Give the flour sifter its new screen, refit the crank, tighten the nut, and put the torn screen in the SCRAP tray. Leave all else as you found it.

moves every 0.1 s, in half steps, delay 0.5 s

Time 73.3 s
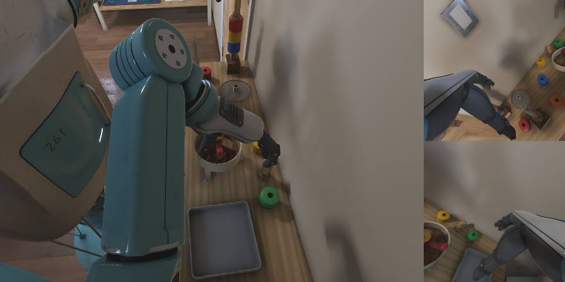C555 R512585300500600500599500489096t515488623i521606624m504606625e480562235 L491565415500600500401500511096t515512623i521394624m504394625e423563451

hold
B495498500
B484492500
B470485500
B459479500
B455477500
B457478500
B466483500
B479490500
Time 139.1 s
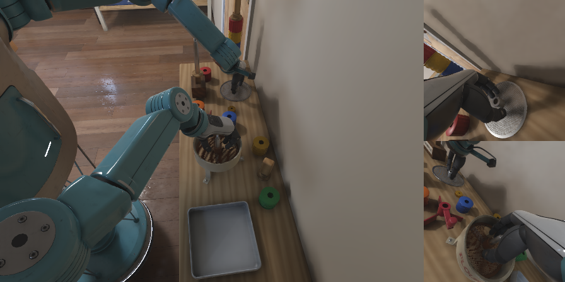C555 R505625333500600500595500532036t515521624i524572626m506572625e454565257 L523640410500600500464500407035t515478624i524428625m506428625e457553409

Rt500512500i500487500m500488500 Lt500487500i500512500m500513500
Rt500503500i500498500m500498500 Lt500498500i500502500m500501500
Rt500503499i499499499m500500499 Lt501495498i500501499m500502498
Rt501509497i499496498m500498498 Lt501489496i499503498m500505497
Rt501513496i499493498m500495498 Lt501487496i499505498m500507497
hold
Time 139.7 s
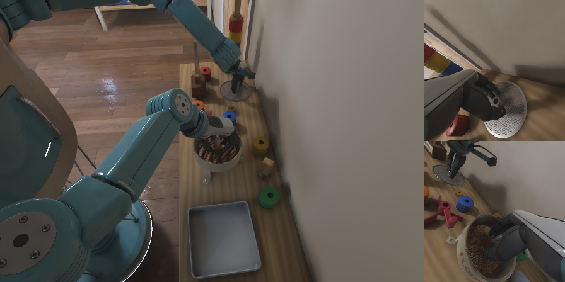C555 R505626332500600500595500532025t515527625i524567626m506567625e454566257 L523640410500600500464500407024t515473625i524433626m506434626e457553409

R502490500t501513496i499492498m500495498 L500490500t500493498i500503499m499506498
R502474500 L500474500e490496515
R500456500 L498452496e488486521
R500446500 L496434485500502502500m500505498
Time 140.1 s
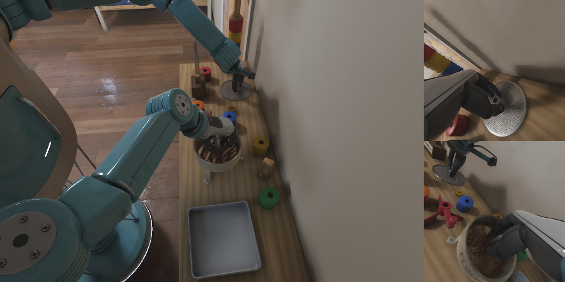C555 R505626332500600500595500532016t515531624i524562625m506562625e454566257 L523640410500600500464500407015t515467624i524438625m507437625e457553409

R500436500 L492428465500504500500
R500424500 L485438440500508500500
R501420492 L481452419500510500500t500491497i499504499m500505498
R503424476 L480460409500512502500t500489497m500506498
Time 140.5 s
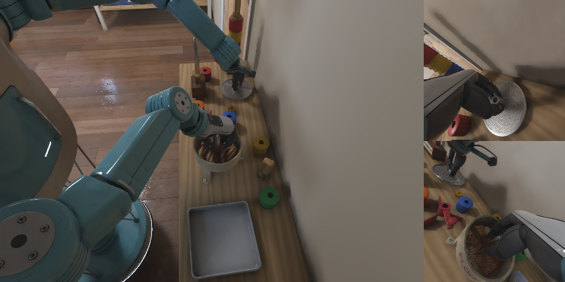C555 R505623332500600500595500532013t515532624i524561625m506561624e454565257 L523638410500600500464500407014t515467624i524439624m506438625e456552410

R504446448 L479462405500512502500i499505499e517474474
R503478420e501496422 L479460403500512500500t501489497m500507498e520472468
R506504398e495512405 L477462401500512500500t500491498m500506498e520476466
R506516392 L477464401500514502500t500492498i499504499e523478460
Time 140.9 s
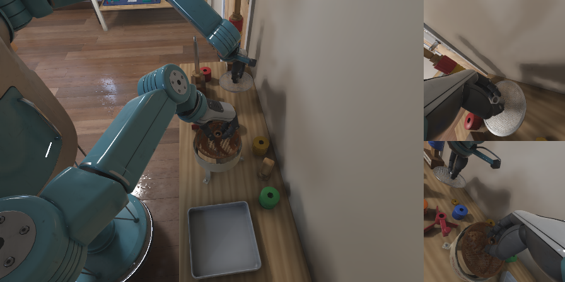C555 R505610332500600500595500532013t515533624i524561625m507561624e456558255 L521624403500600500461500408014t515467624i524439624m506438625e454546414

R506516392 L477462403500512502500m500505498
R504518392 L477460405500512502500t500492498i499503499
R506516392500500502500 L477462403500512502500e522476446
R506518394 L479462403500512500500e521470440
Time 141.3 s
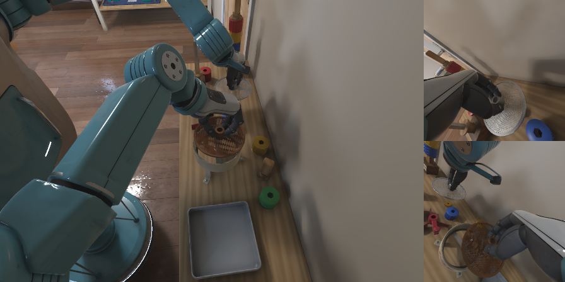C555 R505599322501600500595499532013t515533624i524561625m507561624e457552245 L517615384501600500453500412013t515467624i524439625m506438625e456541409

R506516396 L477462403500514500500e519474436
R505516400 L477462403500514500500e515476439
R503512416 L480480413498512500500e515490441
R503510438 L483512434500508502500e514506449
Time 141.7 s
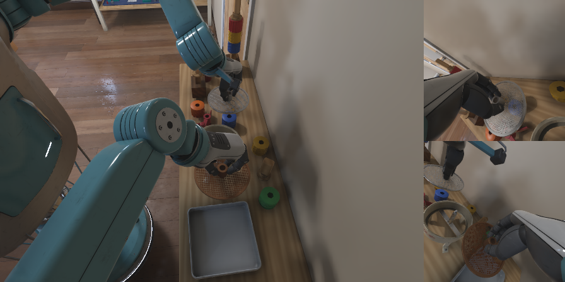C555 R506602299501600500595499532013t515533624i524561625m506561624e453555224 L512607363500600500445500416014t515467624i524439625m506438625e461536400

R504506464 L491534459500504502500
R502502486 L498538482
L500528496
R500500500
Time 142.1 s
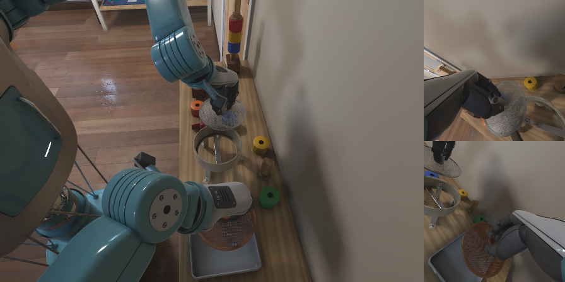C555 R508606277500600500595500532013t515533624i524561625m506561624e445556207 L507599342500600501437501422014t514467624i523439625m506438625e465531387

hold
hold
hold
L498508500
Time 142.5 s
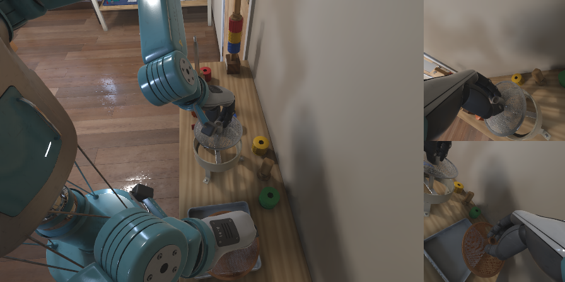C555 R508607268500600500595500532013t515533624i524561625m506561624e441556201 L505604332500600501435500424014t514467624i523439625m506438625e468533379

L496516498
L496522498
L498522500
Rt502512496m499495498 L500526500
L500530500
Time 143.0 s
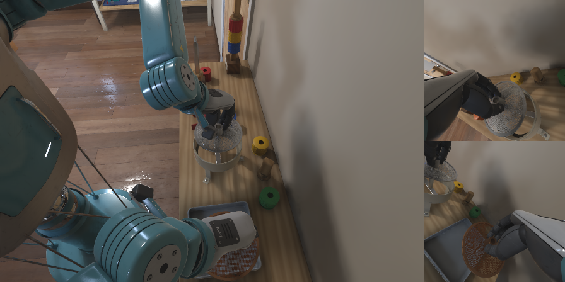C555 R508607268500600500595500532013t515533624i524561625m506561624e441556201 L505606332500600500435500424014t514467624i523439625m506438625e468534379

L500538500
L500546500e503520494
L498548500e503522490
L498544500t501491497i499504499e503522492
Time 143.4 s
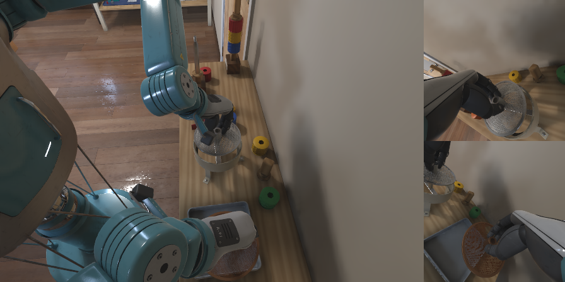C555 R508607268500600500595500532013t515533624i524561625m506561624e441556201 L504610332500600500435500424014t514467624i523439625m506438625e468537378

L500534500t501492498
L500522500t501491497
L500512500t501493498
hold
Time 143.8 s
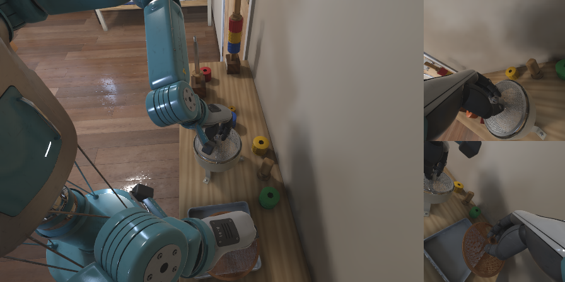C555 R508607268500600500595500532012t516533624i524561625m505561624e441556201 L504618332500600500435500424014t514467624i523439625m506438625e469541377

hold
hold
Lt500496499i500502499m500502499
Lt499500500i500501500m500501500
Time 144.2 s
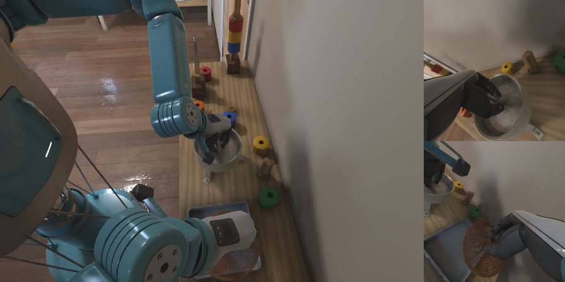C555 R508607268500600500595500532012t516533624i524561625m505561624e441556201 L504625332500600501435500424014t515467624i523439625m506438625e469545375

Lt500501500i500499500m500499500
Rt501511497i498492497 Lt500502500i500498500m500498500
Lt500502500i500497500m500498500
Lt500503500i500497500m500497500
Lt500508500i500492500m500492500
Lt500508500
hold
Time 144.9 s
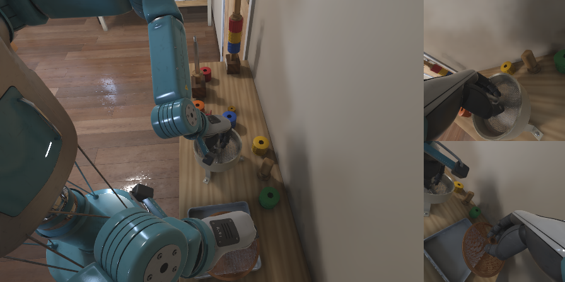C555 R508607268500600500595500532012t516533624i524561625m505561624e441556201 L504626332500600500435500424016t515469624i524438625m506437626e469546375

hold
hold
hold
L500490500
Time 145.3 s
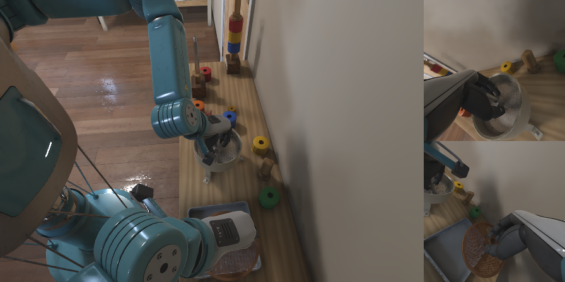C555 R508607268500600500595500532012t515533624i524560625m505560624e441556201 L504626332500600500435500424028t515474624i524431625m506431626e469546375

L500472500
L500450500
L498430500
Rt500512497 L497426506500506500500e491452523
L496436522500518500500e485450541
L491468545500534500500
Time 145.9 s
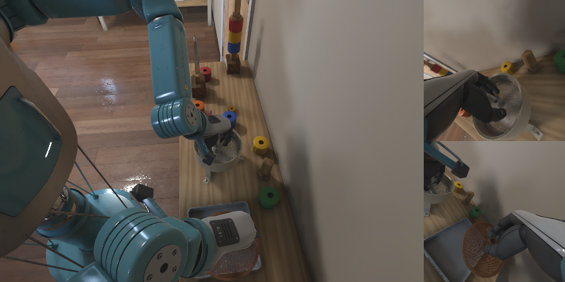C555 R508607268500600500595500532012t515533624i524560625m505560624e441556201 L504625332500600500435500424035t514478624i524428625m506428626e469545376

L486508573500554500500
L482536591500566500500
L479544594500572502500
L478542588500570502500e416536633
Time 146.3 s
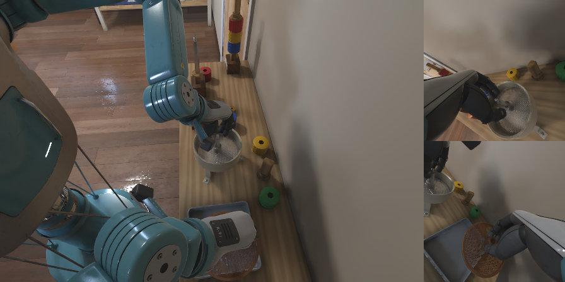C555 R508607268500600500595500532012t515533624i524560625m505560624e441556201 L504612333500600500433500425035t514478624i524428625m506428626e468538379

L479538580500562500500e408550618
L483530564500548500500e417542589
L489520545500534500500e439520558
L495512526500520500500
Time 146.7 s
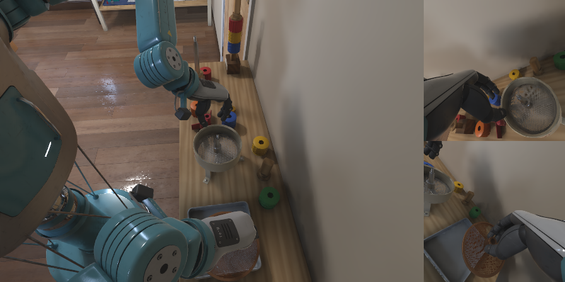C555 R508607268500600500595500532012t515533624i524560625m505561624e441556201 L501611346500600500412500453035t514478624i524428625m506428626e461535400

L499506512500508500500
hold
hold
hold
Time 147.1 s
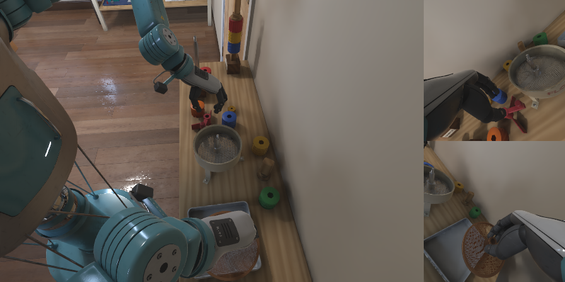C555 R508607268500600500595500532012t515533624i524560625m505561624e441556201 L497619363500600500400500496035t514478624i524428625m506428626e444543424

hold
L500518500
L502536498
L502550498
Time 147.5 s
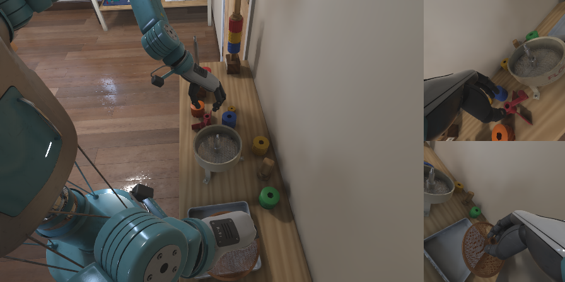C555 R508607268500600500595500532012t515533624i524560625m505561624e441556201 L496621366500600500400500506035t514478624i524428625m506428626e439544427

L500552500
L500546502
L500534500e502526496
L500520500
hold
